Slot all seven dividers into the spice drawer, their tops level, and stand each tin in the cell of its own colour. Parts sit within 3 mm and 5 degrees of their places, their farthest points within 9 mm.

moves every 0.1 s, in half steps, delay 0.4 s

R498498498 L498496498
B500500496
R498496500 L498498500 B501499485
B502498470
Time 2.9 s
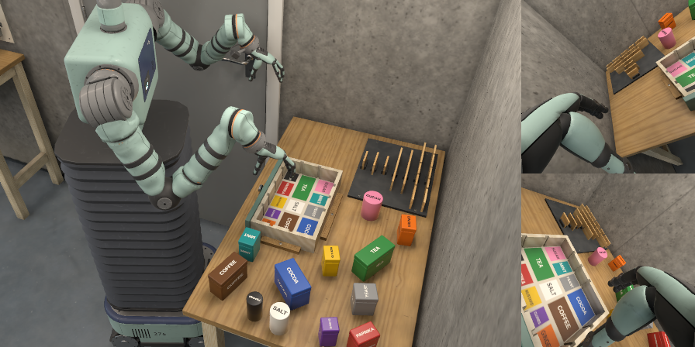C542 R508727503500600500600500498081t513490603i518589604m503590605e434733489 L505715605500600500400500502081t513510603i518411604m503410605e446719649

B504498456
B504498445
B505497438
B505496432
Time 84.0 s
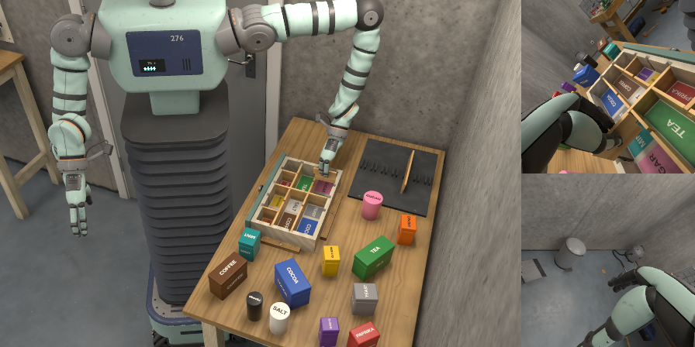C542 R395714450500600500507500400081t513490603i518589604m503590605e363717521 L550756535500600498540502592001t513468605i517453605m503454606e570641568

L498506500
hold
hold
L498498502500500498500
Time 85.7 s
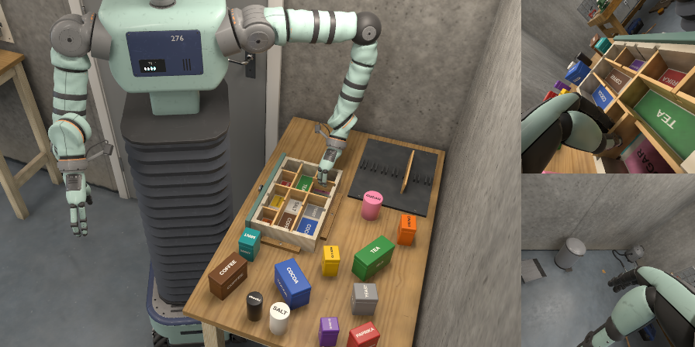C542 R395714450500600500507500400081t513490603i518589604m503590605e363717521 L550766535500600496541503591002t513468605i517454605m503454606e571652569

L498516500
L498514500
L498508500
hold
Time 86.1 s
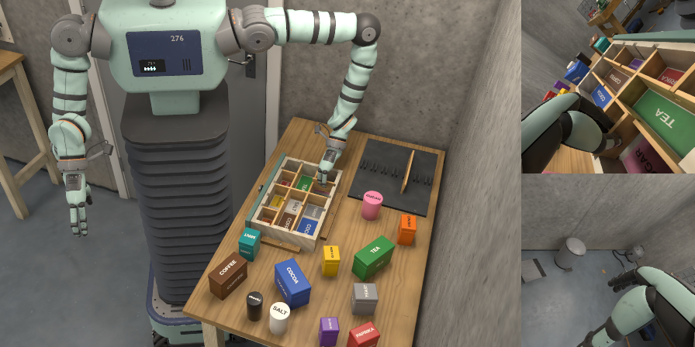C542 R395714450500600500507500400081t513490603i518589604m503590605e363717521 L550767536500600496542503591002t513468605i517454605m503454606e571653569

hold
L498498502t500494498i500503499m501502499
Lt501500500i500500501m500501500
Lt500501500i500499500m500499500
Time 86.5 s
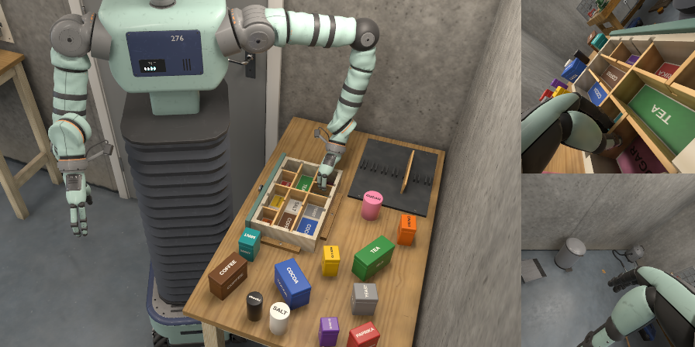C542 R395714450500600500507500400081t513490603i518589604m503590605e363717521 L550771535500600496541503591001t513468605i517454605m503454606e570657570

L498494500t500502500i500499500m500498500
L498476500t500502500i500498499m500497500
L502456502t500502500i500497500m500497500
L517438505t500505500i500494500m500495500
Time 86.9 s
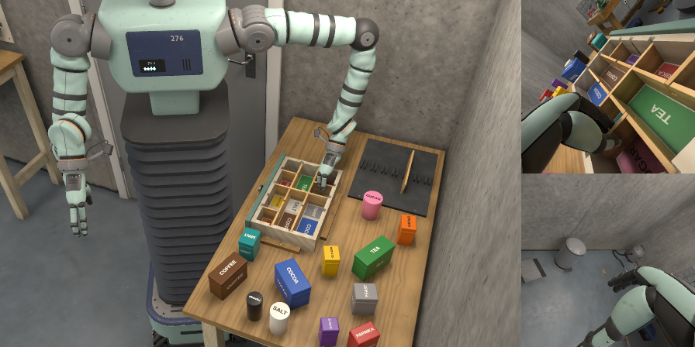C542 R395714450500600500507500400081t513490603i518589604m503590605e363717521 L550771536500600496541503591003t513468605i517453606m503454606e570657570

L534430511500498502500t500504499i500496500m500496499
L562446519500486502500t500502499i500498500
L585470527500470500500
L596488529500450500500
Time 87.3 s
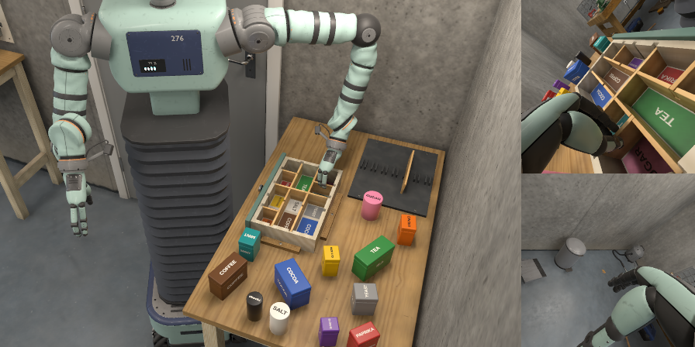C542 R395714450500600500507500400081t513490603i518589604m503590605e363717521 L550766536500600496542503591007t513471605i517451605m503451606e571652569

L600494529502430500500
L600496529502420500500
L598498529502418500500m500501500
L598498529502418500500
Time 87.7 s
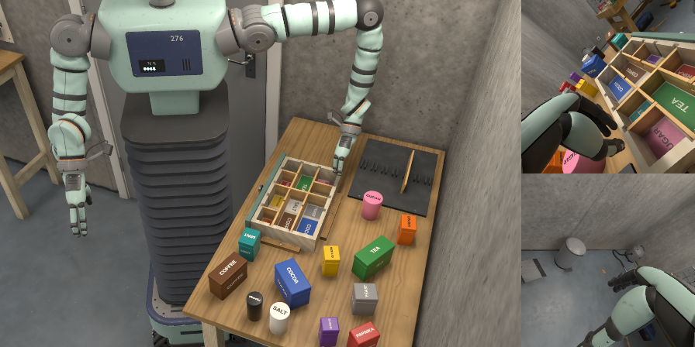C542 R395714450500600500507500400081t513490603i518589604m503590605e363717521 L564755539500600497531503595014t513474604i517447606m503447605e570640568

L598498529502418500500
L598498529502418500500
L598500529502420500500
L595508528502428500500
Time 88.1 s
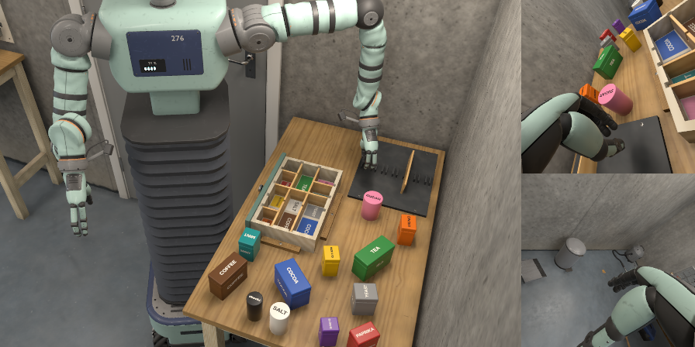C542 R395714450500600500507500400081t513490603i518589604m503590605e363717521 L586755545500600498474502597014t513474604i517447606m503447605e570640569

L587518527500440500500
L562528519500462498500
L532532511502484498500
L511520504502494498500
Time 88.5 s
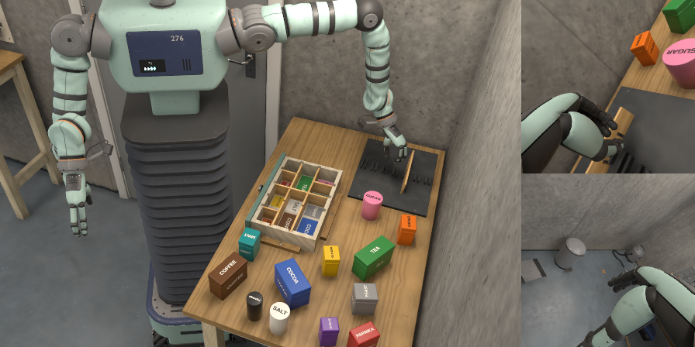C542 R395714450500600500507500400081t513490603i518589604m503590605e363717521 L606755551500600500428500569014t513474604i517447606m503448605e570642569

hold
hold
hold
L502514500
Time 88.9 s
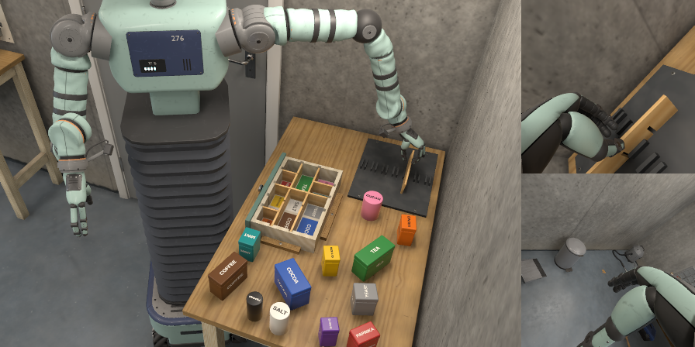C542 R395714450500600500507500400081t513490603i518589604m503590605e363717521 L623761555499600500407500538013t513474604i517447606m503448605e571652570

L506530499
L504532499
L500528500
L498516500500502500500
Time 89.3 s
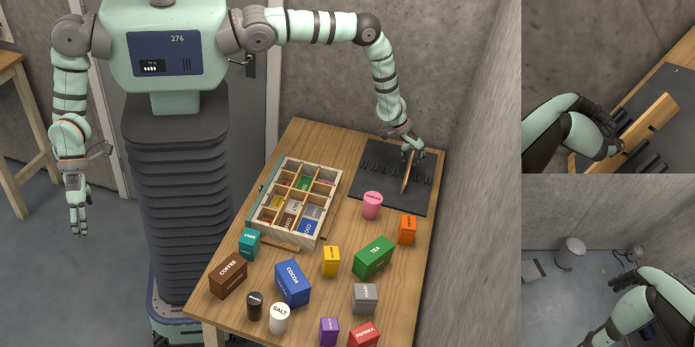C542 R395714450500600500507500400081t513490603i518589604m503590605e363717521 L623762556500600500407500537013t513474604i517447606m503448605e571653570

L496502501
hold
Lt500498500i500504500m500503500
Lt500496500i500506500m500505500
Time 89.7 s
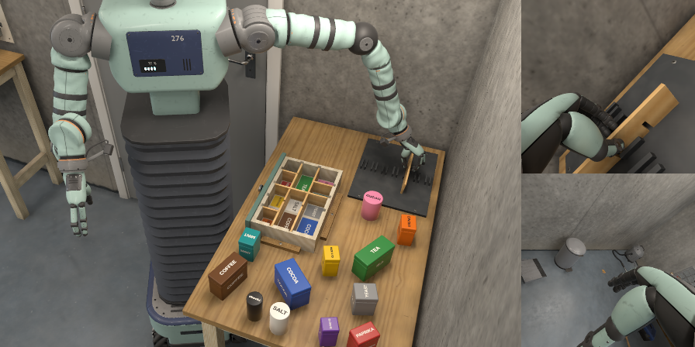C542 R395714450500600500507500400081t513490603i518589604m503590605e363717521 L624769555500600500407500537013t513474604i517447606m503448605e570661570

Lt500496500i500506500
Lt500496500i500506500m500505500
Lt500496500i500506499m500505500
Lt500501500m500505500
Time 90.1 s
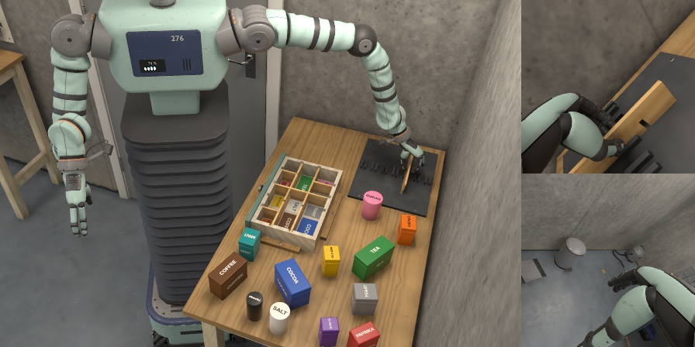C542 R395714450500600500507500400081t513490603i518589604m503590605e363717521 L624770555500600500407500538013t513473604i517448606m503448605e570662571

Lt500497499i500503499m500500499
Lt501492497i500505498m501500499
Lt501488496m501500499
Li499505498
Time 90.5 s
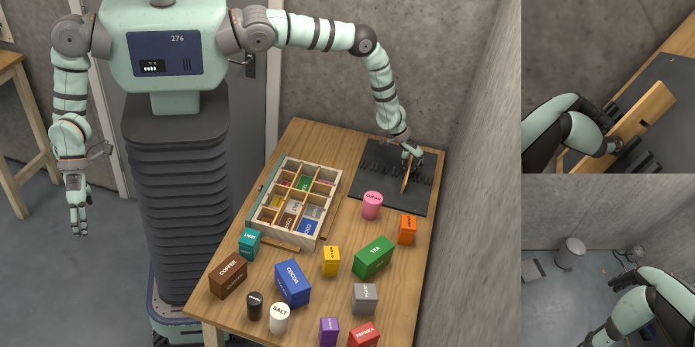C542 R395714450500600500507500400081t513490603i518589604m503590605e363717521 L624770555500600500407500538004t513470605i518454606m503454606e570662571

Li499506498m500503499
Lt500491498
hold
L498492500i500507497
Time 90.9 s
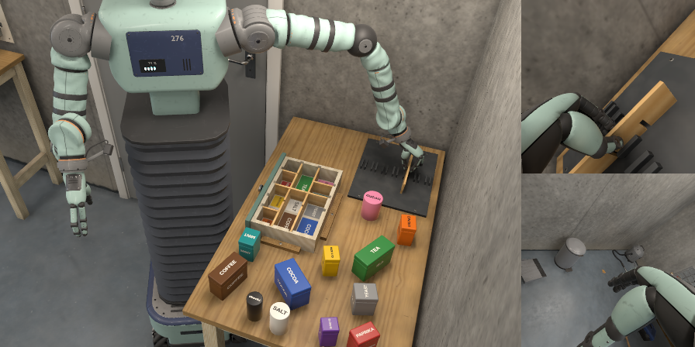C542 R395714450500600500507500400081t513490603i518589604m503590605e363717521 L624770555500600500407500538003t513470604i518455606m504454605e570662571

L498476500
L498454500
L496432499
L489420496
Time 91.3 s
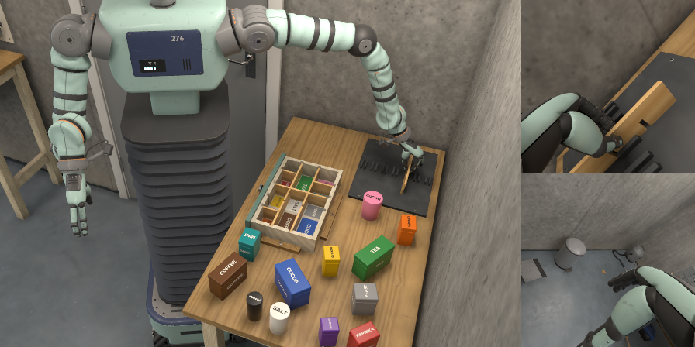C542 R395714450500600500507500400081t513490603i518589604m503590605e363717521 L624770555500600500407500538002t513469604i518455606m503454605e570662571

L459430482500502500500
L429446471500506500500
L411468463500518502500
L404488458500532502500t502491497
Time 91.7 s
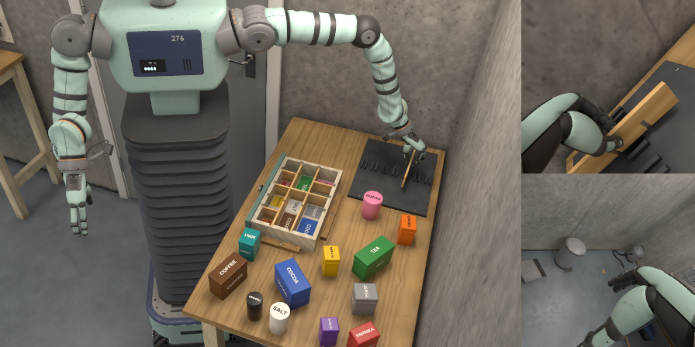C542 R395714450500600500507500400081t513490603i518589604m503590605e363717521 L624764555500600500407500538002t513470605i518456605m503454605e571652570

L402496457498546502500
L402498459498556502500
L400498459498560500500
L400498457498560500500
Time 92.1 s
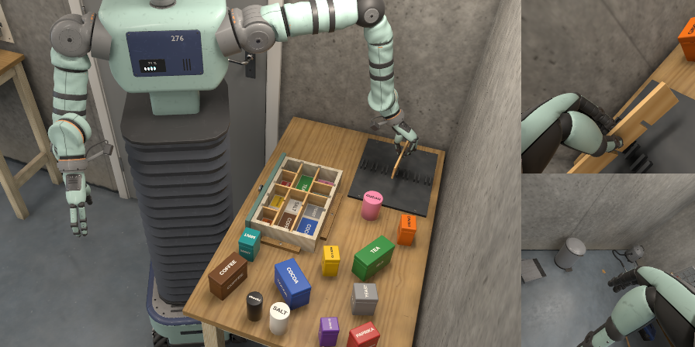C542 R395714450500600500507500400081t513490603i518589604m503590605e363717521 L611750550501600501410500544002t513470605i518456605m503454605e570637567

L400498457500560502500
L400498457500560502500
L402498457498562500500
L402498457498562500500
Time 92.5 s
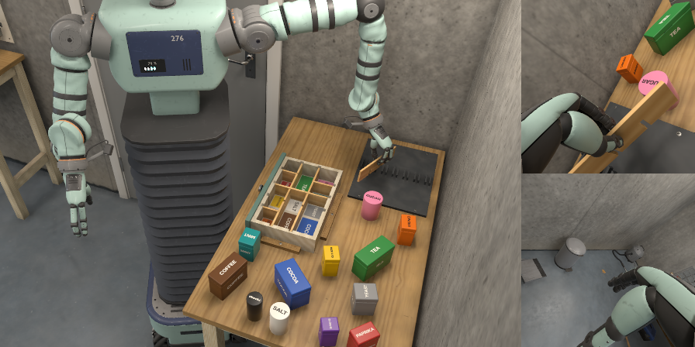C542 R395714450500600500507500400081t513490603i518589604m503590605e363717521 L590750541501600500434500575002t513470605i519456605m503454605e569634566

L400496457500560502500
L400496459500560502500
L400498459498558502500
L400500457498552502500
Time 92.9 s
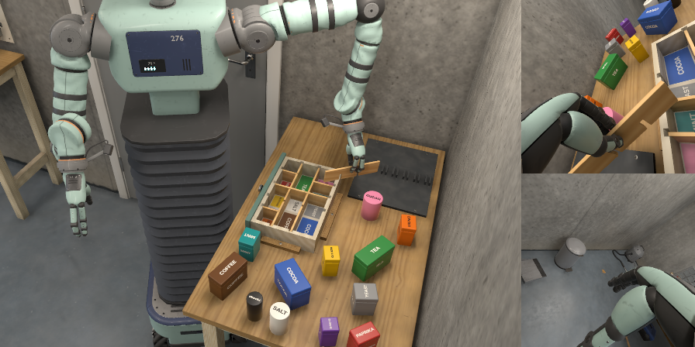C542 R395714450500600500507500400081t513490603i518589604m503590605e363717521 L571750533501600500468500595002t513470605i519456605m503454605e570634566

L402504457500538500500
L409510460500524500500
L431520470
L459524484
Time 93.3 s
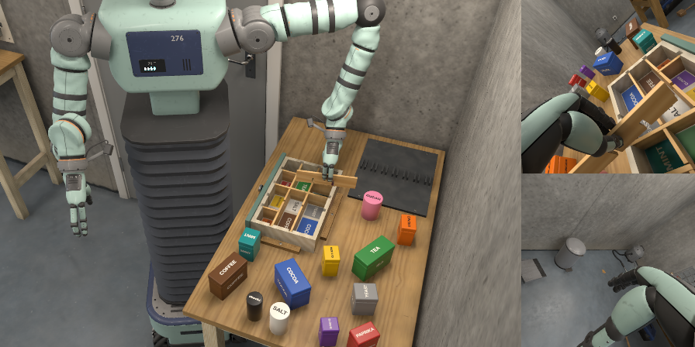C542 R395714450500600500507500400081t513490603i518589604m503590605e363717521 L547750523500600500518500598002t513470605i519456605m503454605e570638564

L481514495
L494502499
Li499505498m500503498
L498496502
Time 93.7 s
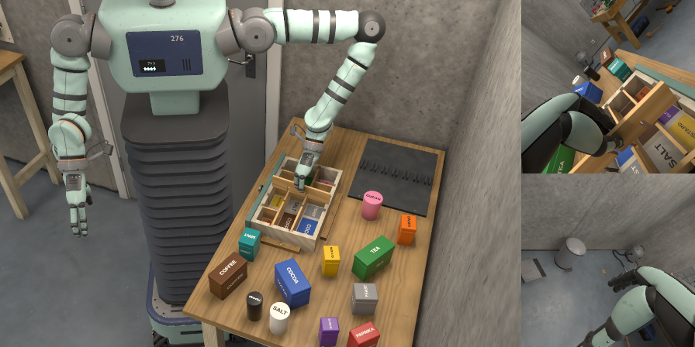C542 R395714450500600500507500400081t513490603i518589604m503590605e363717521 L528753514501600500537500593002t513470605i519456605m503454605e571649560

L498498502
L498502502496496501500
L500506502492492501500
L500510502
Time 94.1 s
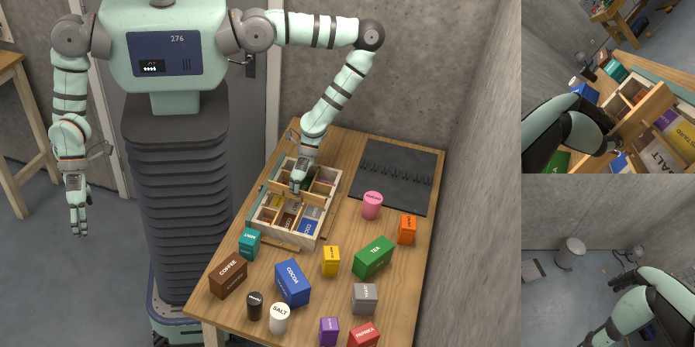C542 R395714450500600500507500400081t513490603i518589604m503590605e363717521 L526755513500600500537500593002t513470605i518456605m503455605e571652559

L498512502
L498510502
L498506500
L500502500
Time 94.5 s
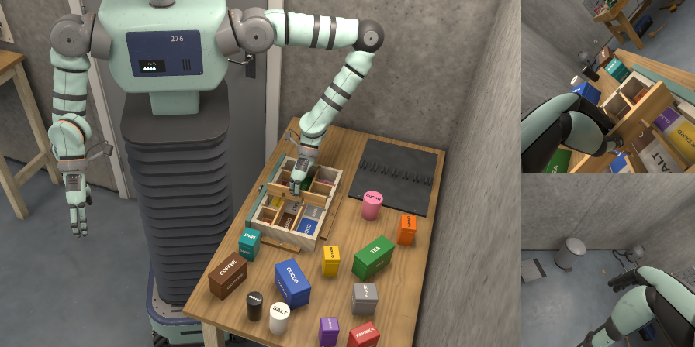C542 R395714450500600500507500400081t513490603i518589604m503590605e363717521 L526756513500600497534503594002t513469605i518455605m503455605e571654560

L500500500
L498502502500498498500
L496504503499498496500
L496500503499500496500
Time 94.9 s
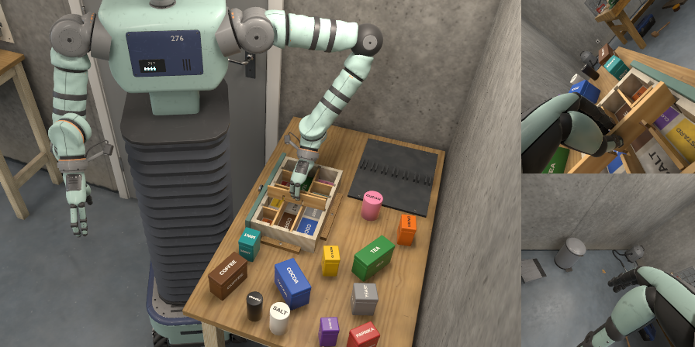C542 R395714450500600500507500400081t513490603i518589604m503590605e363717521 L526759513500600497534503594002t513469605i518455605m503455605e571657560

hold
Lt502490497
hold
hold
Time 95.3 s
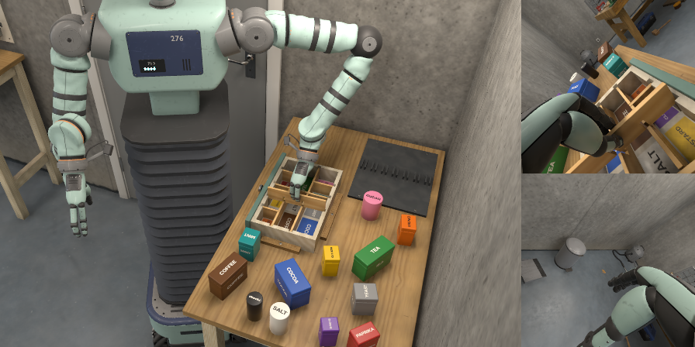C542 R395714450500600500507500400081t513490603i518589604m503590605e363717521 L527760513501600497533503594002t513469605i518455605m503454605e571658560

L496494501502500502500
L494492501504500501500
hold
L496498501
L498498502
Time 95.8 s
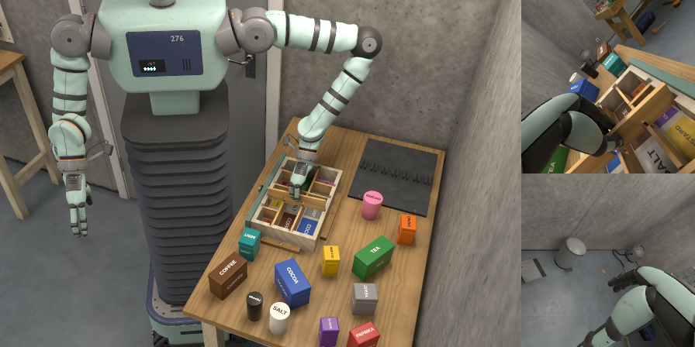C542 R395714450500600500507500400081t513490603i518589604m503590605e363717521 L526761513502600496534503594002t514469605i518455605m503454605e571658560

L499498504
L498498502502500502500
L498498498
L500498500500500502500
